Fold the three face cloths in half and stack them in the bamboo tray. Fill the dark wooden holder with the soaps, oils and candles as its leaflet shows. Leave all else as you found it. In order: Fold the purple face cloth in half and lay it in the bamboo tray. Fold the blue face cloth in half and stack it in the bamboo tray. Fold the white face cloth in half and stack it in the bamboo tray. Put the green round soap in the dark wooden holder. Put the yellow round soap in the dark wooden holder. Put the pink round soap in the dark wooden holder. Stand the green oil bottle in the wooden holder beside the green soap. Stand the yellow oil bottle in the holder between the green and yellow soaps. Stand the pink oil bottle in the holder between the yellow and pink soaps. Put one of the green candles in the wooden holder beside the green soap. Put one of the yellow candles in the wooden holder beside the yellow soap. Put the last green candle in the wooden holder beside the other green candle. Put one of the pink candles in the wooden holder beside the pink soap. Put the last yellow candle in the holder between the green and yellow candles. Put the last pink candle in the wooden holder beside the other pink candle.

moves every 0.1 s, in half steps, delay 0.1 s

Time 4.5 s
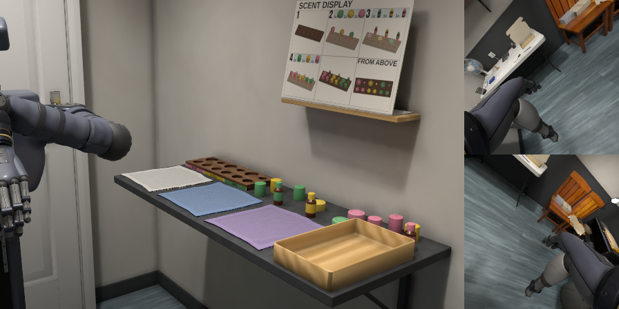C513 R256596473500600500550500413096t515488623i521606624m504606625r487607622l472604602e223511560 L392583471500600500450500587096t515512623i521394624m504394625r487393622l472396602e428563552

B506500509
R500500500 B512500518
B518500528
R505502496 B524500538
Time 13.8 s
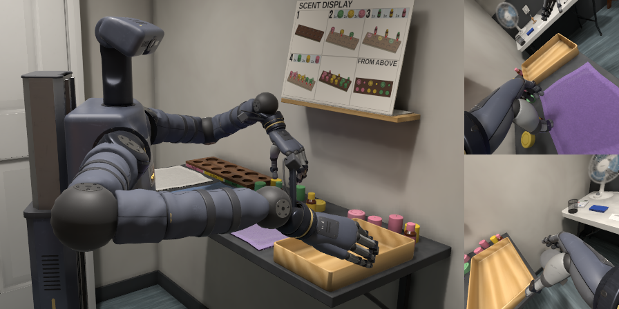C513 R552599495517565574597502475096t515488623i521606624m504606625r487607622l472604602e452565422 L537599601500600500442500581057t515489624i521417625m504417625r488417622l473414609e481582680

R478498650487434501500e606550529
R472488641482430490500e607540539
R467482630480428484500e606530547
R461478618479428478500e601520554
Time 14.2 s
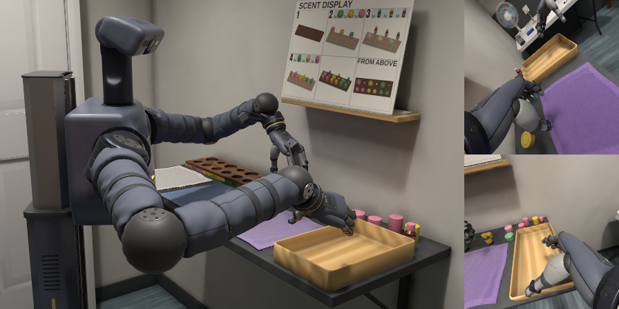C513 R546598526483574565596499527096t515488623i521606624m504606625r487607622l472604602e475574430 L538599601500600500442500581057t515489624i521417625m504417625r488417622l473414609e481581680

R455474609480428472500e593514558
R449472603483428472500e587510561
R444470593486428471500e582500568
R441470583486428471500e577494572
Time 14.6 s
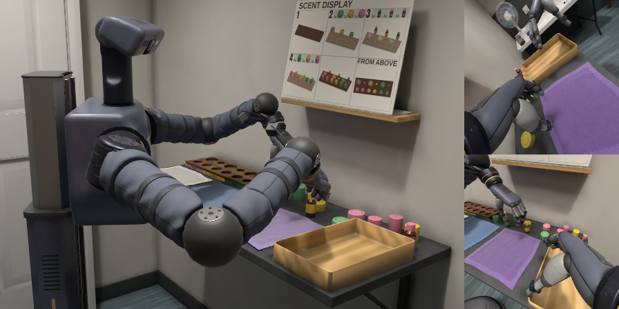C513 R535593548470587540566489574096t515488623i521606624m504606625r487607622l472604602e495576443 L538599601500600500442500581057t515489624i521417625m504417625r488417622l473414609e481581680

R441470573489430471500e569488573
R440472563490432472500e560484572
R440474556492434473500e552482569
R443476548494438474500
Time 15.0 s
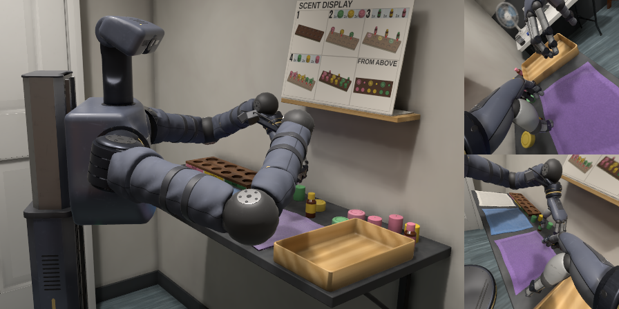C513 R522587562475595517517487598096t515488623i521606624m504606625r487607622l472604602e509573459 L537599601500600500442500581057t515489624i521417625m504417625r488417622l473414609e481581680

R446478541495442475500
R450480534496446478500
R455482527496450481500
R460484524497456483500e521478551
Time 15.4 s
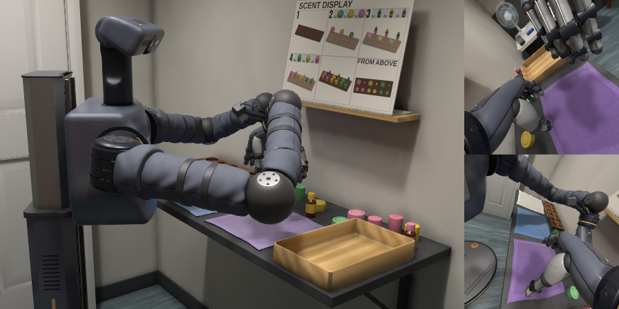C513 R511583569488599505474492596096t515488623i521606624m504606625r487607622l472604602e517569473 L537599601500600500442500581057t515489624i521417625m504417625r488417622l473414609e481581680

R465486520497462486500e517474543
R468488515496466488500
R473490511498470489500
R479492510500478493500
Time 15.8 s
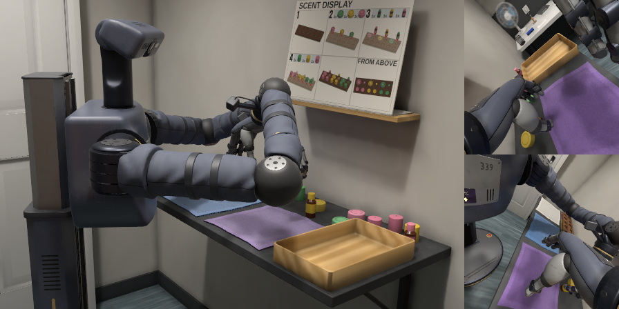C513 R505580573497600500449498586096t515488623i521606624m504606625r487607622l472604602e520565482 L537599601500600500442500581057t515489624i521417625m504417625r488417622l473414609e482582680

R486494507501484496500
R492496504499490497500
hold
hold
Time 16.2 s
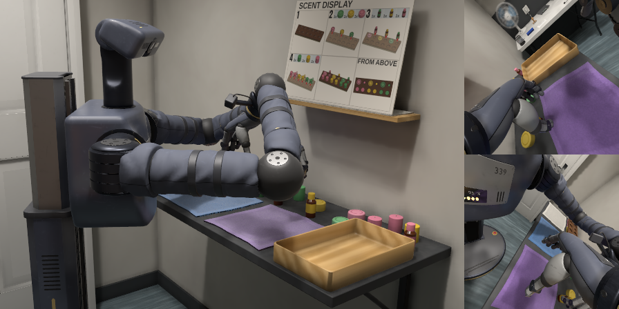C513 R503579574500600500442500581096t515488623i521606624m504606625r487607622l472604602e521564485 L538599601500600500442500581057t515489624i521417625m504417625r488417622l473414609e482582680

R498502499500500500500t500501500i500499500m500499500r500499500
R500508500t500503501i500498501r500497500l500498501 L500502500
R501514503t500513503i500493502m500496500r500494500l500496502 L500506500t500499500l500501500
R504520505t500504501i500496501m500495500l500497502 L500508500
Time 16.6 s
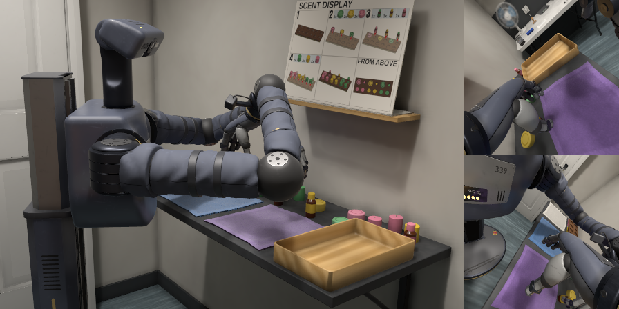C513 R503580574500600500442500581096t515490624i521604625m504606625r488605622l472603603e521564484 L538599601500600500442500581057t515489624i521417625m504417625r488417622l473414609e482582680

R503524507t500507501i500495501m500499500r500495500l500496502 L500508500t500498500i500501500r500501500
R503528507t500518502i500490502m500496501 L500508500t500499500m500501500
R503530507t500502499i500496499m500495500r500495500l500498501 L498508499m499500500
R504532508t500499499m500495500 L498510499m500501500
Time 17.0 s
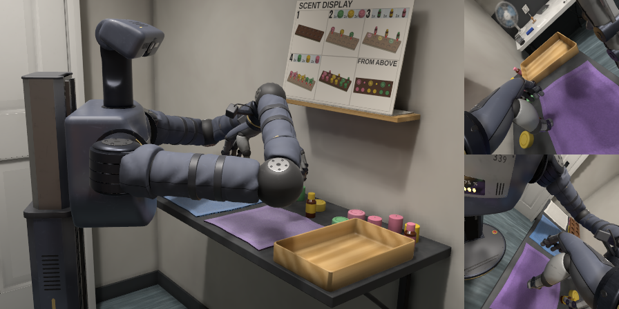C513 R504586575500600500442500581078t515504626i521595627m504601626r488599622l472598605e521568485 L538601601500600500442500581055t515488624i521418625m504418625r488417622l473415609e481583680

R506534509t500493498i500502498m500496499r500495500l500497501 L500510500t500499500l500501500
R504536508t500500499i500498500m500495500r500496500l501495502 L500512500
R506538506t500503500i500494500m500495500r500495500l501494503 L500512500r500501500
R506538506t500504500m500495500r500496500l500495502 L500512500i500501500m500501500
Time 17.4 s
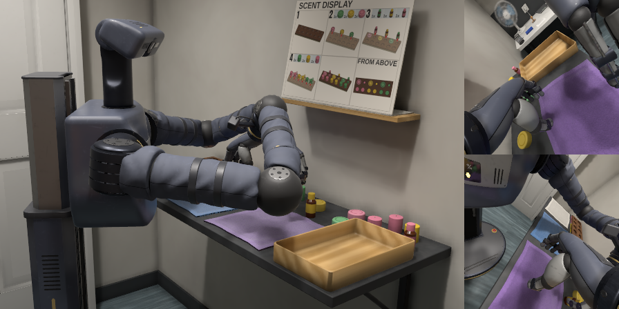C513 R505595577500600500442500581076t515502624i521592625m504594625r488592622l472594607e520573485 L537604601500600500442500581055t515487624i521418625m504418625r488418622l473416609e481584681

R504536508t500505500i500495500m500495500r500495500l500494502 L500514500
R503536507i500496500m500495500r500496500 L500514500
R504536505t500504500i500494500m500495500r500495500l500495501e498512496 L500514500r500501500l500501500
R504534505t500504500m500495500r500495500 L500514500i500501500m500501500
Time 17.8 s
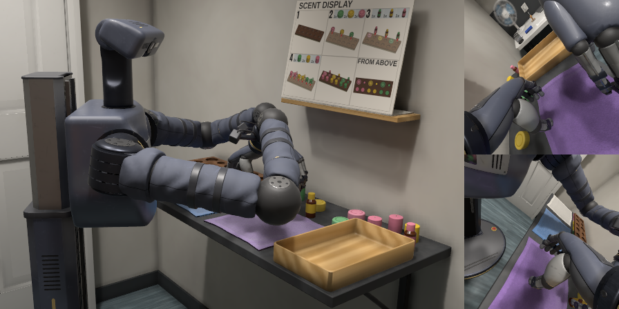C513 R506603579500600500442500581066t515506624i521586625m504588625r488587622l472588609e520577486 L538607601500600500442500581054t515487624i521419625m504419625r488418622l473417609e480586681

R503532502t500504500m500495500l500497500 L500516500
R502530501t500502500i500498500m500499500 L500518500
R502532501t500510500i500493500m500497500r500499500 L498520499
R502534501t500502500i500499500 L498524499
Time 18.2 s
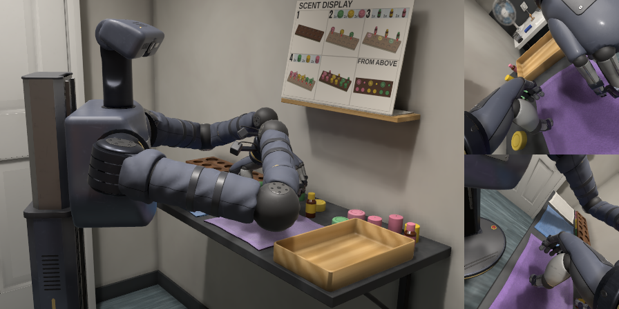C513 R507610579500600500442500581057t515511625i521581625m504584625r488583622l472585609e519581485 L537611601500600500442500581053t515487624i521420625m504420625r488419622l473417609e479588681

R502534501t500505500i500497500r500499500l500499500 L500526500
R502534501t500498500i500503500 L500530500
R502534501i500501500m500499500r500499500 L500532500
R501532503 L500530500
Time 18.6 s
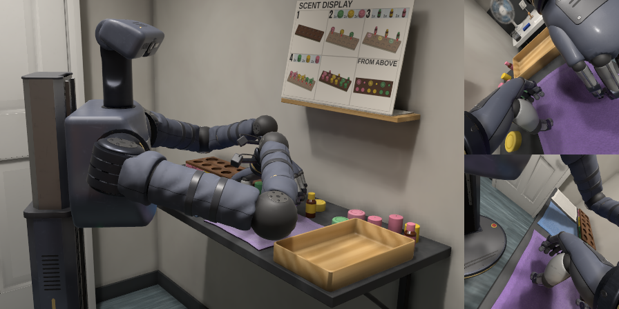C513 R507618579500600500442500581053t515513625i521581625m504582625r488582622l472584609e518585485 L538618601500600500442500581053t515487624i521420625m504420625r488419622l473417609e477590681

R502530501m500499500r500499500 L500528500
R502528501 L500526500
R500524500t500501500i500499500r500499500l500499500 L500524500
R500518500m500499500 L498518499
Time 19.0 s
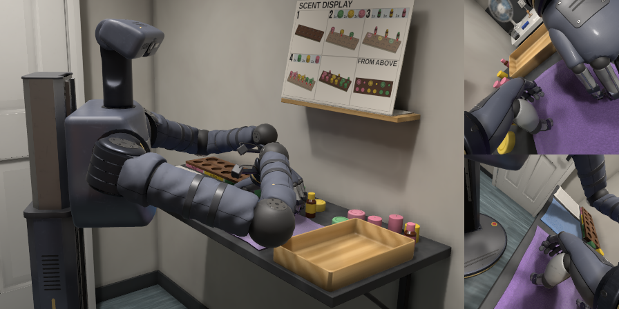C513 R507624580500600500442500581053t515513625i521581625m504581625r488582622l472583609e517589485 L538624601500600500442500581053t515487624i521420625m504420625r488419622l473417609e476593681

R500512500 L498512499
R500506500 L500506500
hold
hold
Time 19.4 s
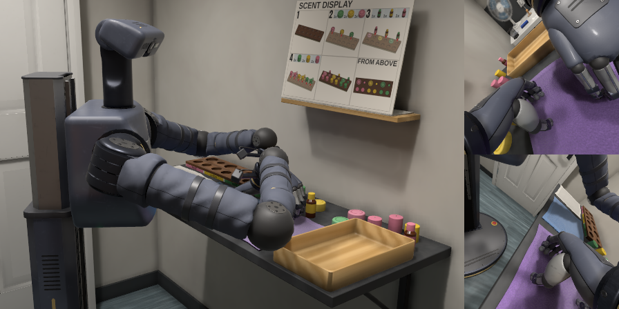C513 R508625580500600500442500581052t515513625i521580625m504580625r488581622l472583609e517590485 L538625601500600500442500581053t515487624i521420625m504420625r488419622l473417609e475593681

R500500500
hold
R500502500 L500502500
R500504500 L500506500
R500504500
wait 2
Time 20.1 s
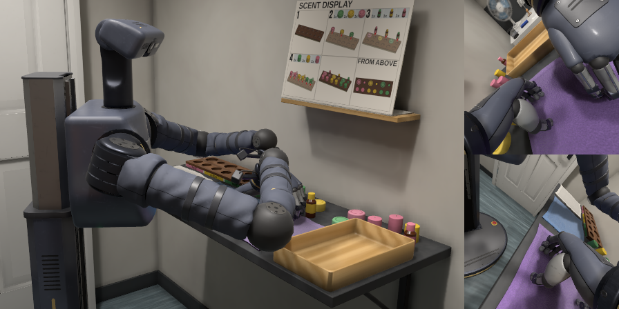C513 R508626580500600500442500581052t515513625i521580625m504580625r488581622l472583609e517590485 L538626601500600500442500581053t515487624i521420625m504420625r488419622l473417609e475594681

hold
R500502500 L498502499
R500504500 L498504499
R500504500 L500504500
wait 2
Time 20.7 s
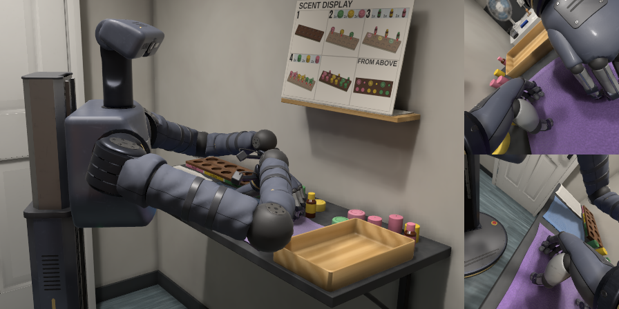C513 R508627580500600500442500581052t515513625i521580625m504580625r488581622l472583609e517590485 L538627601500600500442500581053t515487624i521420625m504420625r488419622l473417609e475594681

hold
R498502499 L500502500
R498506499 L500506500
hold
hold
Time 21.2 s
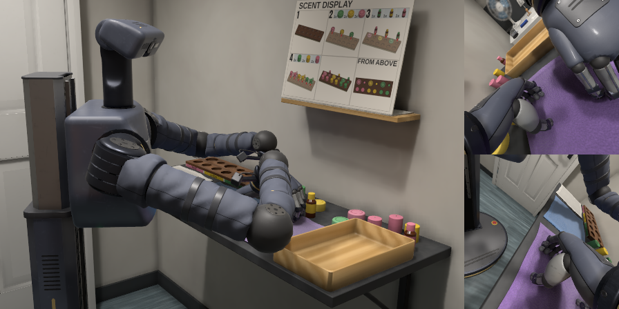C513 R507628580500600500442500581052t515513625i521580625m504580625r488581622l472583609e517591484 L538628601500600500442500581053t515487624i521420625m504420625r488419622l473417609e475594681

hold
R500502500 L500502500
R500506500 L500504500
hold
hold
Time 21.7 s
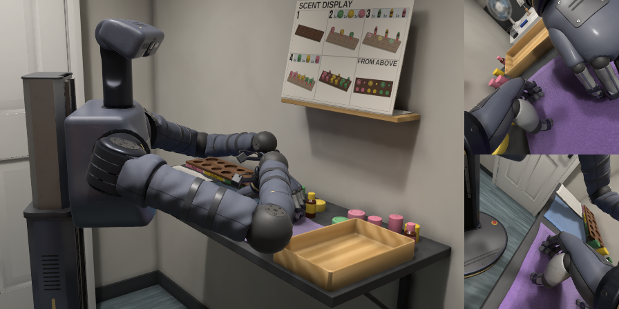C513 R507628580500600500442500581052t515513625i521580625m504580625r488581622l472583609e516591484 L538628601500600500442500581053t515487624i521420625m504420625r488419622l473417609e475594681

R500506500 L500506500t500499500
R500508500i500501500 L500508500
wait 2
Rt500504499i500498500m500499500r500493500l500494500 Lt500496500i500502500m500501500r500506500l500506500
Rt501511499i500494500m500497500 Lt501488499i500506500m500503500
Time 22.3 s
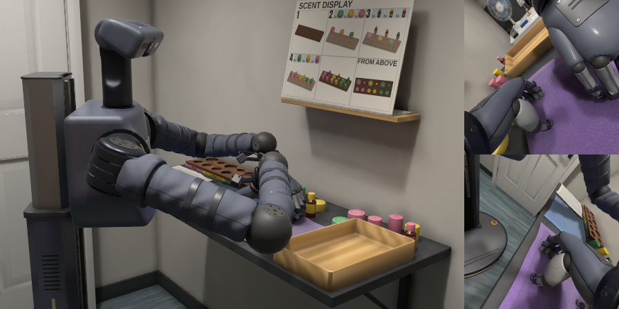C513 R507628580500600500442500581052t515513625i521580625m504580625r488581622l472583609e516591484 L538628601501600500441500581053t515487624i521420625m504420625r488419622l473417609e475594681

Rt501519497i500490499m500495499 Lt501480497i500510499m500505499
Rt501519497i500490499m500494499l500498500 Lt501480497i500511499m500506499r500503500l500502500
R503504499t501519496i500488498m500492499r500497500l500497500 L499504502t501483497i500511498m500508499r500504500l500504500
Rt501508499i500492499r500495500l500495500 Lt500494499i500507499m500507500r500506500l500506500
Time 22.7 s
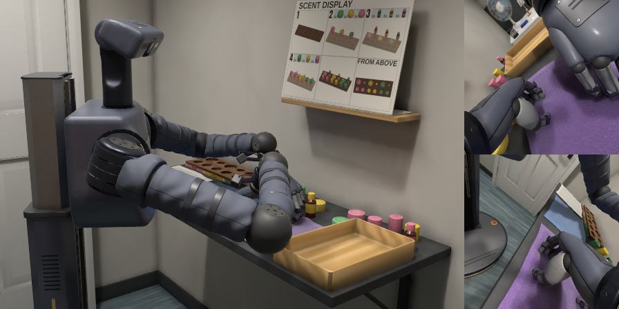C513 R507628580500600501442499581034t515527623i521575625m504577625r488575622l472577609e516591484 L538628600501600500442501581033t516472623i521426625m504423625r488425622l473423609e475595681

R501502498498500499500t500501501m500494500r500494500l500494500 Lt500500501l500504500
Rt500496502r500494500l500494500 Lt499508502i500499501m500501500r499500500l500500501
Rt499495502i500499501l500495500 Lt499513502i500495501m500499500r500496500l500496500
Rt500495501m500497500r500496500 Lt499514502i500494501r500495500l500495500
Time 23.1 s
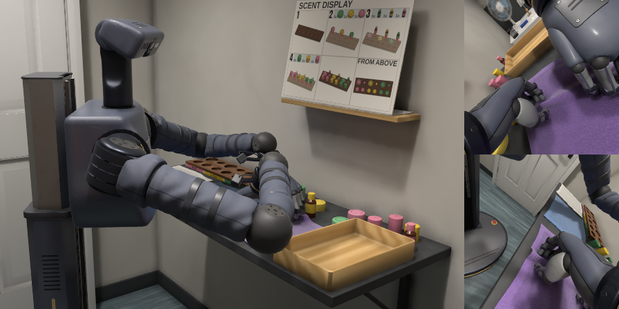C513 R507628580500600500442500581022t516533622i521568624m504572625r488568622l472570609e516591485 L538628601501600500442501581023t516467622i521432624m504427625r488430622l473428609e475595681

Rt499495501l500498500 Lt499512502i500494501m500499501
Rm500497500r500498500l500498500 Lt500510501i500494501
R501504498t500497501l500499500 Lt500506501i500497501m500502501r500501500l500502500
Rt500495501i500502500m500499500r500503500l500503500 Lr500502500
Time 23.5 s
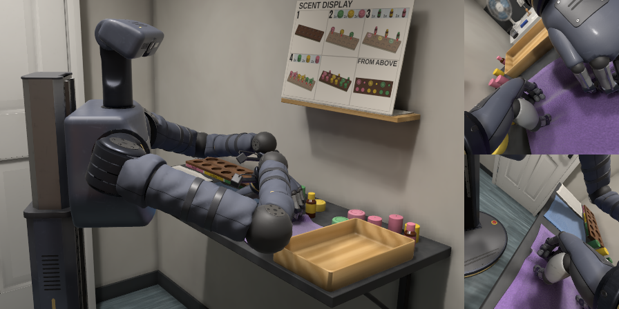C513 R507628580500600500442500581025t515529623i521567625m504571625r488564622l472567609e517591485 L537628601501600500442500581038t515479624i521427625m504426625r488425622l473423609e474594681

Rt500493501i500504500m500501500r500507500l500507500 Lt500501500i500499500m500501500r500503500l500503500
Rt500493501i500505500r500508500l500508500 Lt500494499i500503499m500502499r500506500l500506500
Rt500493501i500505501m500501500 Lt501489498i500505499m500503499
Rt500493501i500505501m500501501 L500504500t501487498i500506499
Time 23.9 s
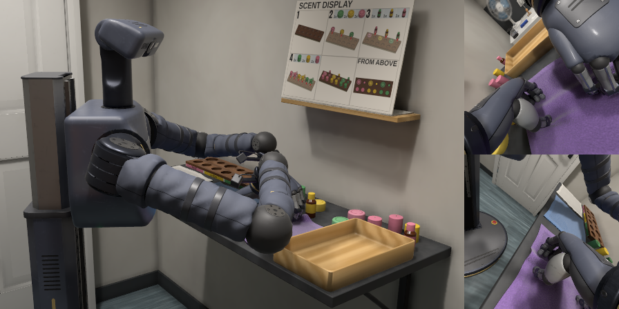C513 R507628580500600500442500581030t515526624i521569625m504572625r488571622l472573609e517591485 L537628601501600500442500581037t515479624i521428625m504426625r488430622l472428609e474594681

Rt500501500i500502500r500495500l500495500 Lt501482496i500509498m500505499
Rt500506499i500499500m500499500 Lt502479493i500512497m500508498r500502500l500501500
Rt501511498i500496499m500498499 Lt501486496i500509498r500503500l500502500
Rt501512497i500495499m500497499 Lt500498500i500504500m500505500r500504500l500503500
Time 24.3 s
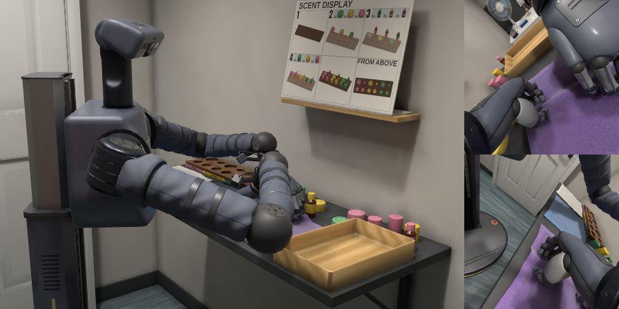C513 R508628580500600500442500581030t515526624i521570625m504572625r488568622l472570609e517591485 L538628600500600500442500581008t517458619i521438623m504431624r488433622l472431609e475595681

Rt501518495i500491498m500495499 Lt499504503r500504500l500504500
Rt502520493i500489498m500493499r500499500l501499500 Lt499506503i500500501l500504500
Rt503526488i499484495m500489497r500498500l501498500 Lt499503502i500502500m500503500r500503500l500504500
Rt502519491i499487496m500490497r500497500l500497500 Lt500503501i500501500r500503500l500503500
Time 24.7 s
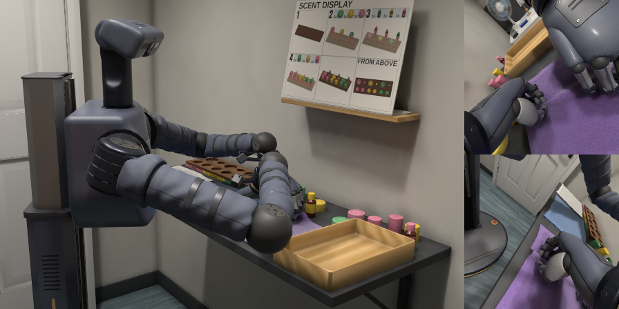C513 R507628580500600500441500581005t517545619i521562623m504568624r488567622l472569609e516591485 L537628601500600500442500581010t516461622i521439624m504434625r488437622l472435609e475595681

Rt502517492i499486496m500492498r500496500l500496500 Lt500496499i500504499m500504499
Rt502515493r500496500l500496500 Lt501494498i500505499m500505499r500502500l500502500
Rt503518490i500483494m500493498r500496500l500496500 Lt501486494i500509497m500507498
Rt503518491i500484495m500492498r500496500l500496500 Lt502482492i499511497m500508498r500502500l500502500
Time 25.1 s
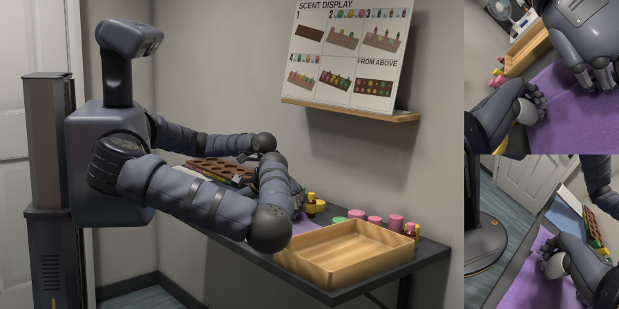C513 R507628580500600500441500581000t516547619i520562624m504563624r488562622l472564609e516591485 L537628601500600500442500581005t516459621i521441624m504437624r488440622l472438609e475595681

Rt503522487i500481493m501491497 Lt504473485i499517493m500510496
Rt503523487m501491497 Lt504472485
Rt504526484i499478491m501489496r500498500l500499500 Lt504469482i499520492m501510497r500502500l500502500
Ri499478491l500499500 Lt504469481i499521491
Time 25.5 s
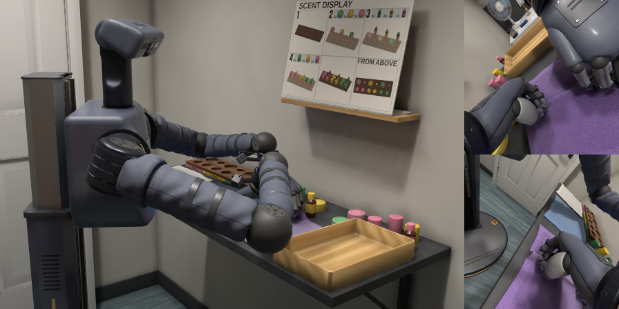C513 R508628580500600500442500581000t517548619i521562624m504562624r488559622l472561609e517591485 L537628601500600500442500581001t516457621i521442624m504440623r488442622l472440609e475595681

Rt504527483i500477491l500498500 Lt505468481i499522491m501510497r500503500l500503500
Rr500499500 Lt506468480i501523490m500510496
Rm500488496r500498500 Lt506467480m500510496r500502500l500502500
Rt503528482i498476490m500488495l500499500 Li498524489m500511495r500502500l500502500
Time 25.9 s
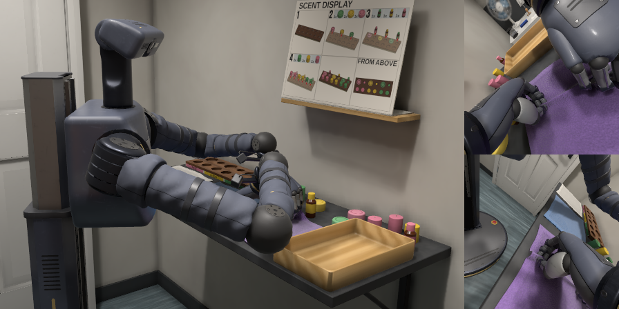C513 R508628580500600500442500581000t518548620i523562625m505561624r488558622l472559609e517591485 L537628601500600500442500581000t516456621i522441625m504442624r488445622l472443609e475594681

Rt503528482m500488495
Rt503529482l500499500 Lt505467479
Rr500499499 Li499525489r500501500l501501500
Ri499475490m501488495
Rr500498500l500499500
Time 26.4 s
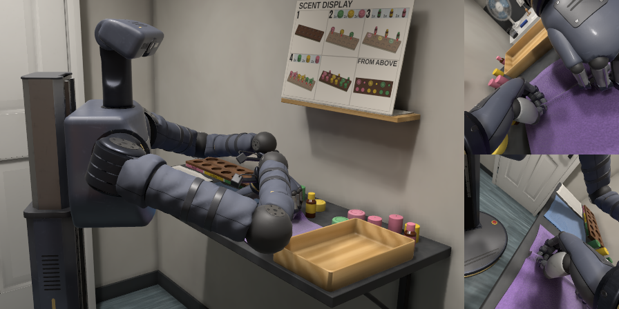C513 R507628580500600500441500581000t517548620i521562625m503560625r488557622l472558609e516591485 L537628601500600500442500581000t516456621i520441625m503443624r488447622l472445609e475594681

Lt506466479r500501500l500501500
Rt506529481
Rm502488495
R503502499t506530481 L502502501i499526488m501511495
R503498499i504474489 L502498501
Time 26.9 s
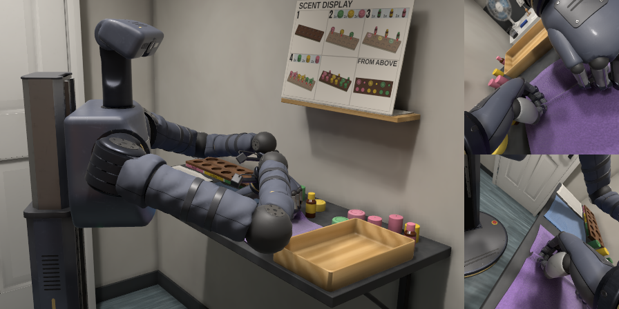C513 R507628580500600500441500581000t515548620i516562625m503560625r488556622l472557609e517591485 L537628600500600500442500581000t515456621i520441625m503443624r488447622l473446609e475594681

R500494500 L502492501r500501500
R500488500l500499500 L502488501t505466478m502512495
R500484500r500499499 L502484501l500501500
R498482499 L500480500t505465478
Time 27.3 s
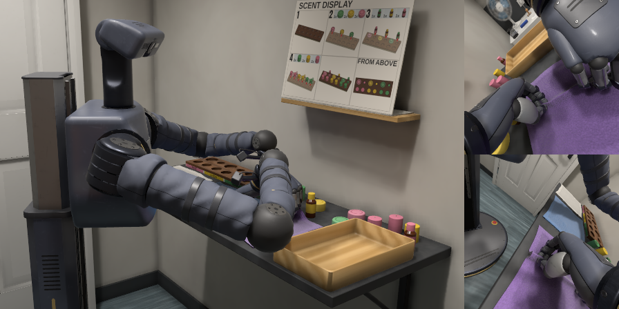C513 R508626580500600500442500581000t516548620i518562626m504560625r488555622l472557609e517590485 L537626601500600500442500581000t516456621i522442625m504444624r488448622l473446609e475594681

R498480499e504482501 L500480500
R500480500r500499500 L501480498
R500480500 L501478498i497526488r500501500
R500476500 L500476500
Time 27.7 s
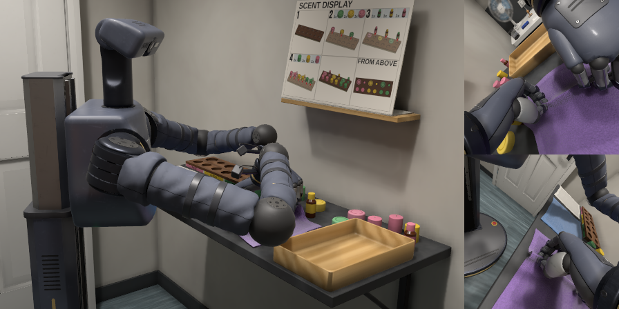C513 R508622580500600500441500581000t516548620i518562626m504560625r488555622l472556609e518587485 L537621601500600500441500581000t516456622i522442626m505444625r488448622l472447609e476592681

R501472498 L501474498
R501470498 L501470498i497527488
R502466497 L504466498
R503462495 L505462496m500512494l500501500
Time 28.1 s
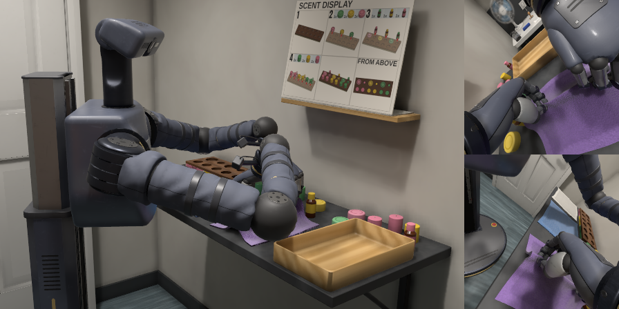C513 R508615579500600500441500581000t516548620i518562626m504560625r488555622l472556609e519584485 L538615600500600500442500581000t516456622i522442626m505444625r488449622l472447609e478589681

R503462495 L505462496t505464477i497527487r500501500
R505460496 L505460496t505463477
R505458496 L507458497
R506458494 L507456497
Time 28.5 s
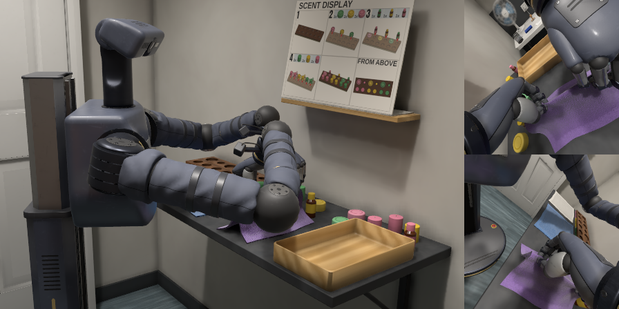C513 R509606579500600500442500581000t516548620i518562626m504560625r488555622l472556609e520579485 L539606599500600500442500581000t517456622i522442626m506445625r488450622l472448609e482586679

R504456493 L505456496m499512494
R504458493 L506458494
R504460493e503472499 L506460494e516476494
R506460494 L505460496l500501500
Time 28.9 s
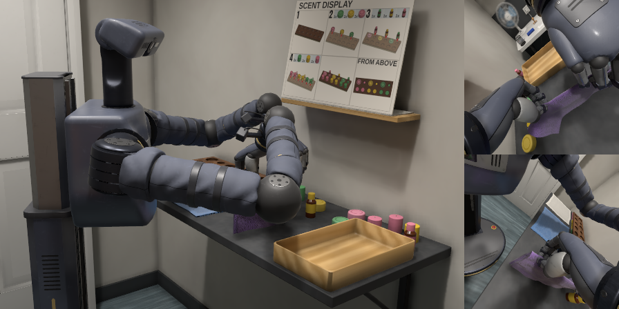C513 R510597577500600500441500581000t516548620i518562626m504560625r488555622l472556609e520574485 L540597598500600500442500581000t516456622i522442626m503445625r488450622l472448609e485582677

R506462494 L505462496
R503466495 L505466496
R503470495 L505470496
R502474497 L504474498
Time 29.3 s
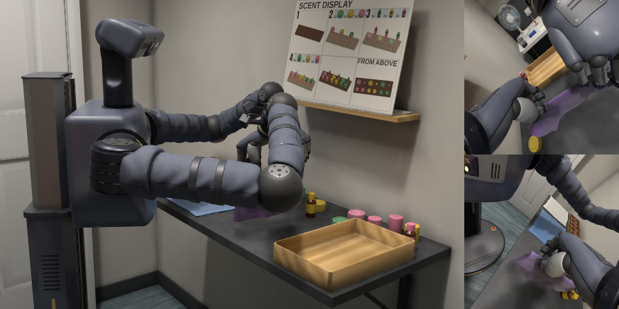C513 R512589576500600500442500581000t516548620i518562626m504560625r488555622l472556609e521570486 L541589597500600500442500581000t516456622i522442626m503445625r488450622l472449609e488578675

R502478497 L503478499
R501484498 L503484499
R501490498 L503490499
L501496498
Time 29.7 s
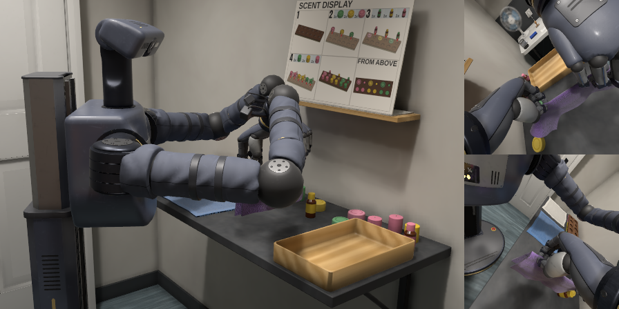C513 R512586576500600500442500581000t516548620i518562626m504560625r488555622l472556609e521568486 L542586597500600500442500581000t516456622i522442626m503445625r488450622l472449609e490576675

hold
hold
hold
hold
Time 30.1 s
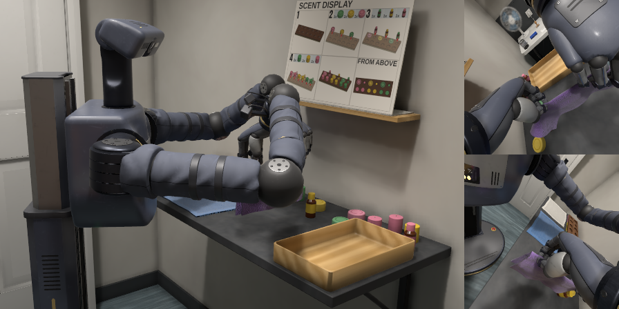C513 R512586576500600500441500581000t516548620i518562626m504560625r488555622l472556609e521568486 L542585597500600500442500581000t516456622i522442626m503445625r488450622l472449609e490576674

hold
hold
hold
hold
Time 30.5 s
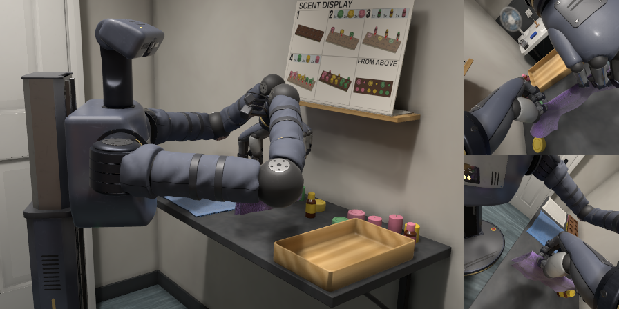C513 R512586576500600500441500581000t516548620i518562626m504560625r488555622l472556609e521568486 L542586597500600500442500581000t516456622i522442626m503445625r488450622l472449609e490576674

hold
hold
hold
hold
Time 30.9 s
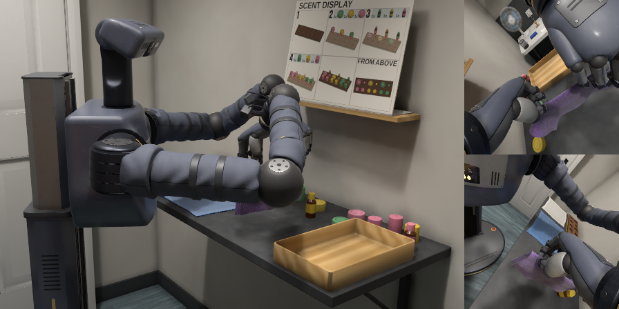C513 R512586576500600500441500581000t516548620i518562626m504560625r488555622l472556609e521568486 L542586597500600500442500581000t516456622i522442626m503445625r488450622l472449609e490576674

hold
hold
hold
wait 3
R506498492 L507500493
